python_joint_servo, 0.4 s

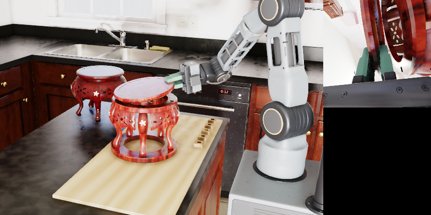R joints 40 7 133 92 76 131, 447 -86 1154, 76 62 -17, -13 -11 -99, 13. Torso joints 548. Base. Camera 56 1137 1519, 30 -89 -33, -94 -33 2
arm.servo_j([0.695, 0.115, 2.325, 1.605, 1.319, 2.285])
arm.gripper.move(0.013)
torso.move(0.548)
base.move(0.000, 0.000, 0.000)

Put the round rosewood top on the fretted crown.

arm.servo_j([0.694, 0.131, 2.329, 1.611, 1.319, 2.264])
arm.gripper.move(0.042)
base.move(0.000, 0.000, 0.001)
